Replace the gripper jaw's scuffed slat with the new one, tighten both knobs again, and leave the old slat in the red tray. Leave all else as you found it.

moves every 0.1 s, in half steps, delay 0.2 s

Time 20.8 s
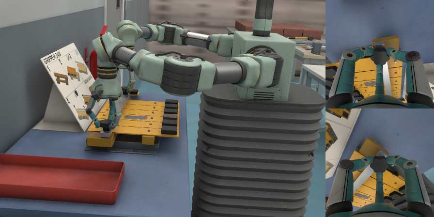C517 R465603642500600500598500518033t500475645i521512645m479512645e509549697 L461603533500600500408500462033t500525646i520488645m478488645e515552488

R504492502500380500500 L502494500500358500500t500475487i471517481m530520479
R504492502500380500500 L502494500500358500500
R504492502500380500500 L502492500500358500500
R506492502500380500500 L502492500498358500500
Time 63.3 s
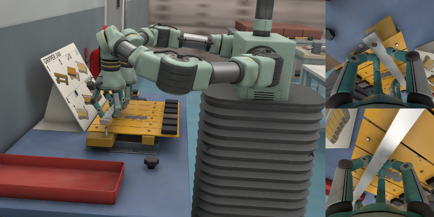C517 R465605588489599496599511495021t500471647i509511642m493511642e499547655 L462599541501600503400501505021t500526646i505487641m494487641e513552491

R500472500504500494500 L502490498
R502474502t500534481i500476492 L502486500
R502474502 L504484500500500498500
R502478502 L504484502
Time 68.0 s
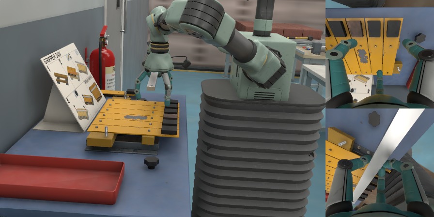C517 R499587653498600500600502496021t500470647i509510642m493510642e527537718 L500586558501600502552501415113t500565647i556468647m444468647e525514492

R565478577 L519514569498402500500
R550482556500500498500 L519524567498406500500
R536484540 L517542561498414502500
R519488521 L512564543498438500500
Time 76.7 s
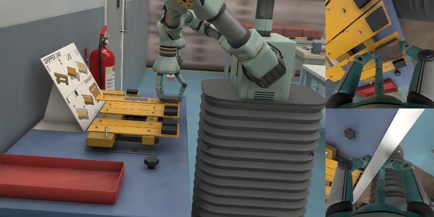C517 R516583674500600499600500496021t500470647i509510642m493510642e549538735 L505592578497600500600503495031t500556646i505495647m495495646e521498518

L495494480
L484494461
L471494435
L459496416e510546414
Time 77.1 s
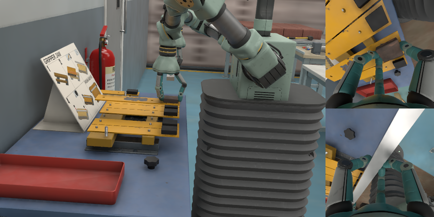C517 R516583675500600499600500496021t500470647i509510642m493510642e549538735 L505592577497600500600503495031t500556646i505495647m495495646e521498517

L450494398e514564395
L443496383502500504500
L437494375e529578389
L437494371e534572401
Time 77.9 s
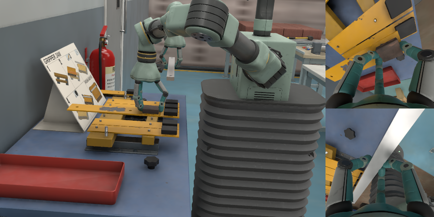C517 R516583674500600499600500496021t500470647i509510642m493510642e549538735 L487592542497600501600503495031t500556646i505495647m495495646e529516487

L437494373e518552461
L437492373502500504500e513540473
L437492375e505532482
L437492375e496526492
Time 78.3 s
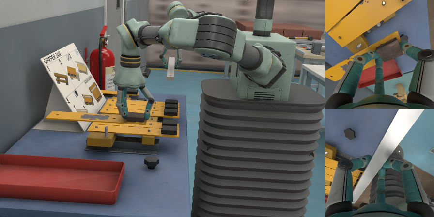C517 R516583674500600500600500496021t500470647i509510642m493510642e549538735 L477592522498600502600502495031t500556646i505495647m495495646e533525478

L437492375500500502500
L437492375
L437494375
L437496381500500504500
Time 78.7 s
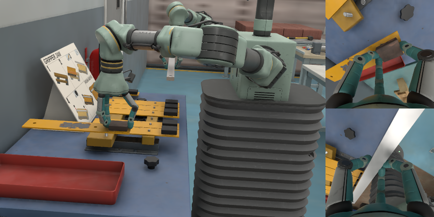C517 R516583674500600500600500496021t500470647i509510642m493510642e549538735 L466592501498600503600502495031t500556646i505495647m495495646e534530475

L446518398
L459542420500500504500
L476564453
L489572478
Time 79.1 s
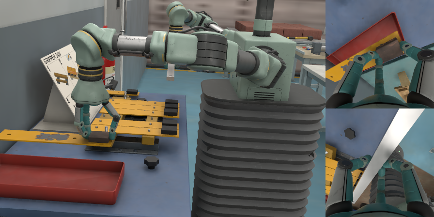C517 R516583674500600500600500496021t500470647i509510642m493510642e549538735 L456594481498600504600502495031t500556646i505495647m495495646e529534478

L496562496
L500546502
L502524504
hold
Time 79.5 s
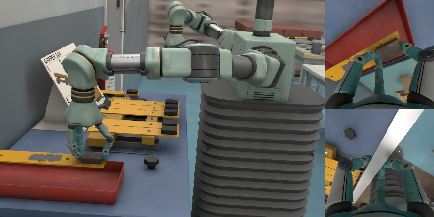C517 R516583674500600500600500496021t500470647i509510642m493510642e549538735 L454606477498600503600502495031t500556646i505495647m495495646e526541479

hold
hold
hold
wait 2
L504490504
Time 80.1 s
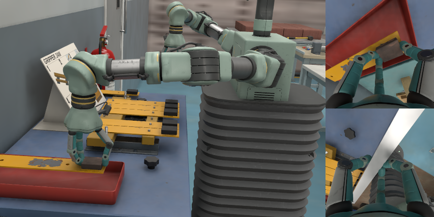C517 R516583674500600500600500496021t500470647i509510642m493510642e549538735 L453609477498600503600502495031t500556646i505495647m495495646e526543478

hold
hold
hold
L502510502
L502528502
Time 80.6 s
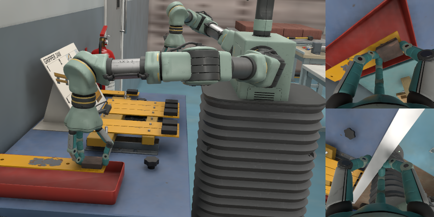C517 R516583674500600500600500496021t500470647i509510642m493510642e549538735 L454608477498600503600502495031t500556646i505495647m495495646e526543478

L502546500e488520505
L502550500
L502542500500502500500
L502528502
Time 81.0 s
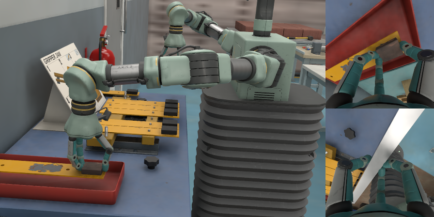C517 R516583674500600500600500496021t500470647i509510642m493510642e549538735 L453614477498600503600502495031t500556646i505495647m495495646e525545478

L502520502500502498500
L502516502500500498500
L502514502500500498500
L502516502500500496500t500474497i474517478m525516479
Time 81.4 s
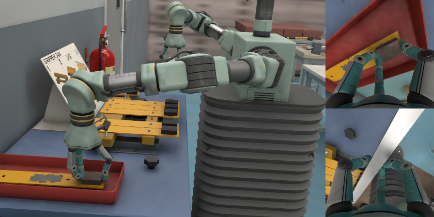C517 R516583674500600500600500496021t500470647i509510642m493510642e549538735 L453620477500600504600500494031t500556646i505495647m495495646e524548479

Lt500491500i490506494m509506494
L504504500t500501500i501500500m499500500
Lt500502500i502499500m498499500
L504500500500500498500t500502500i503499500m498499500
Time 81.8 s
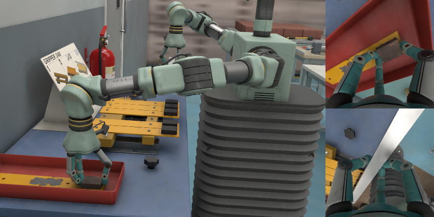C517 R516583674500600500600500496021t500470647i509510642m493510642e549538735 L453623477502600504600498494033t500557646i505494647m494494647e522550481

Lt500503500i503499500m497499500
Lt500510500i519491499m481491500
L504498500t500515501i534483498m465483499
Lt500517501i551474495m450474496
Li537480498m445470490
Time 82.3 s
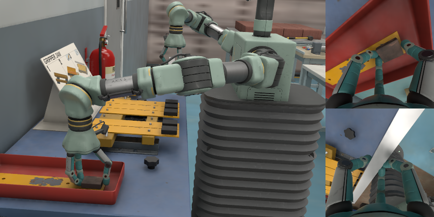C517 R516583674500600500600500496021t500470647i509510642m493510642e549538735 L453623477503600504600498494044t500563646i511491647m489492646e521550482

Lt500507500i520489500m455475488
Lt500505499i504497501m491495499
Lt500500499m509505505
Lt500497500i499501501m516509508
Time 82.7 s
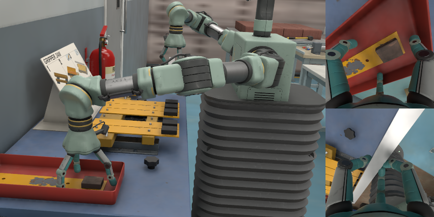C517 R516583674500600500600500496021t500470647i509510642m493510642e549538735 L453623477503600504600497494133t500580647i557467645m433461640e521550482

Lt500494500m510506505
Lt500494500
Lt500494500
Lt500494500
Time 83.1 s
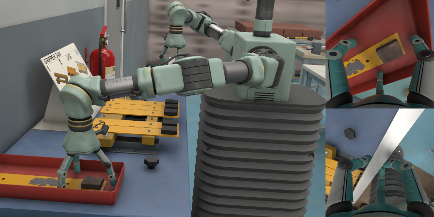C517 R516583674500600500600500496021t500470647i509510642m493510642e549538735 L453623477503600504600497494124t500579647i556468647m442467646e521550482

Lt500494500
Lt500494500
Lt500494500
L504494500
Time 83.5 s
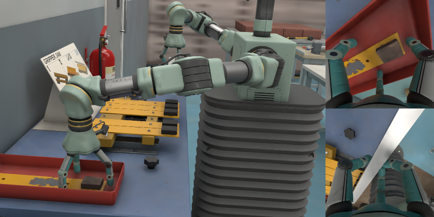C517 R516583674500600500600500496021t500470647i509510642m493510642e549538735 L453623477503600504600497494117t500570647i556468647m444468647e521550482

L504476500
L504452500
L504426502
L504408506500500502500
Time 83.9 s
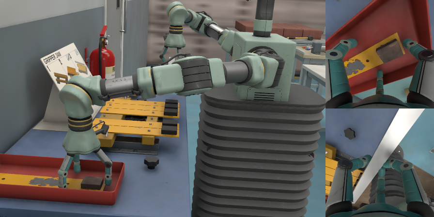C517 R516583674500600500600500496021t500470647i509510642m493510642e549538735 L453623477503600504600497494113t500565647i556468647m444468647e521550482

L503398514500500504500
L503396526500498508500
L502398544499496514500e522440493
L503404564499494520500e533444485
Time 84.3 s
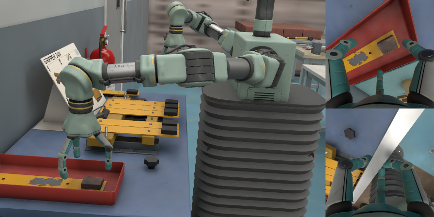C517 R516583674500600500600500496021t500470647i509510642m493510642e549538735 L453610478502600504600498494113t500565647i556468647m444468647e523544481

L504418588501494528500e539452480
L505434608501492534500
L505450624502490538500
L502460634502490542500
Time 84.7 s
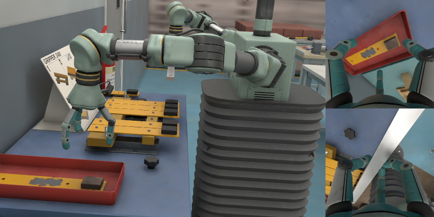C517 R516583674500600500600500496021t500470647i509510642m493510642e549537735 L453594487492600503600509497113t500565647i556468647m444468647e529535478

L502468638504490544500
L502470640504490544500
L502472642504490544500
L502470640502490544500
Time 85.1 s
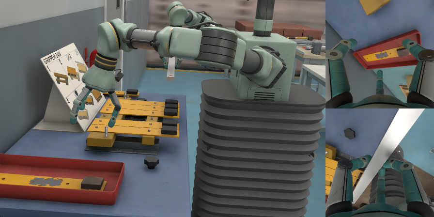C517 R516583674500600500600500496021t500470647i509510642m493510642e549538735 L452587508469595502595531502113t500565647i556468647m444468647e534531475

L502472632502490542500
L503476620502492538500e458470548
L504482596503494530500e462474544
L503486570503494522500
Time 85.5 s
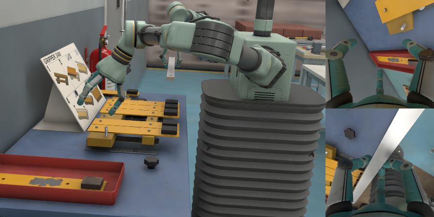C517 R516583674500600500600500496021t500470647i509510642m493510642e549538735 L451583531447585500584553508113t500565647i556468647m444468647e531527479

L502490540501496514500
hold
hold
hold
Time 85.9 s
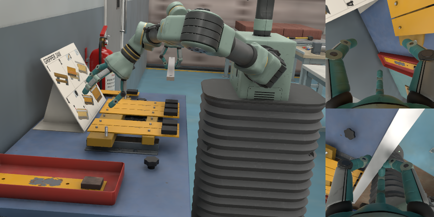C517 R516583674500600499600500496021t500470647i509510642m493510642e549538735 L451580544435576499575565511113t500565647i556468647m444468647e525523485

hold
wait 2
L502500494
hold
hold
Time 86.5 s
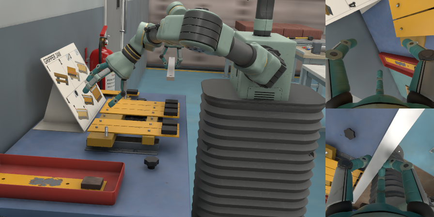C517 R516583674500600499600500496021t500470647i509510642m493510642e549538735 L451580545434575498574566511113t500565647i556468647m444468647e525523486

hold
hold
B500499499
B501493491
B504482475
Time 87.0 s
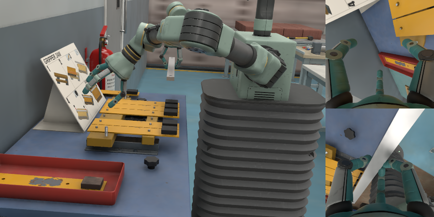C517 R516583674500600499600500496021t500470647i509510642m493510642e549538735 L451580544434575498574566511113t500565647i556468647m444468647e525523485

B506470457
B507459442
B508451433
B509447428
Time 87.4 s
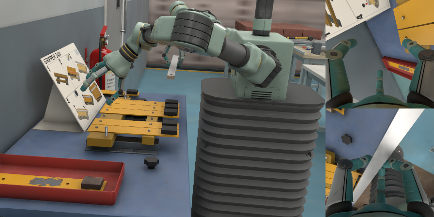C517 R520582683500600500599500490021t500470647i509510642m493510642e557538744 L447581558434575503575566507113t500565647i556468647m444468647e517523496

B508449430
B507455437
B506465450
B504476466
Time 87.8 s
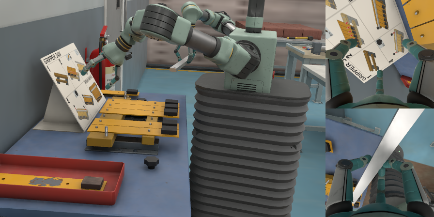C517 R535583720500600499596500470021t500470647i509510642m493510642e584538769 L440580611436575515575566492113t500565647i556468647m444468647e497523534

B502489484
L499500490
hold
hold
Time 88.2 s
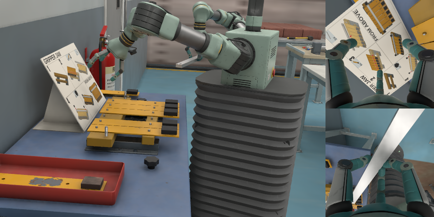C517 R548583736499600499592500461021t500470647i509510642m493510642e599537780 L441580638437575521574566484113t500565647i556468647m444468647e490524555

R503496503500500500500
hold
hold
hold
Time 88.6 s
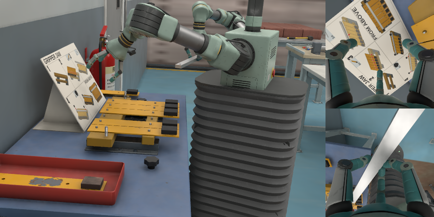C517 R547583735500600500592500461021t500470647i509510642m493510642e600537780 L440580636438575522574566484113t500565647i556468647m444468647e490523555

hold
L508498516498498494500
L516496543498496486500
L526496580494494475500
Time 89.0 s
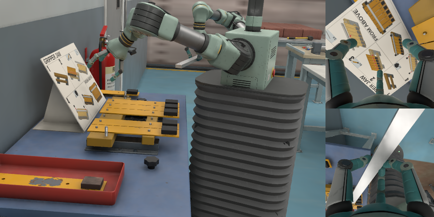C517 R547583736500600500592500461021t500470647i509510642m493510642e599537780 L440580637438575522574566484113t500565647i556468647m444468647e490523555

L534494605491492467500
L540494622489490461500
L543494631491488459500
L544496633490488457500
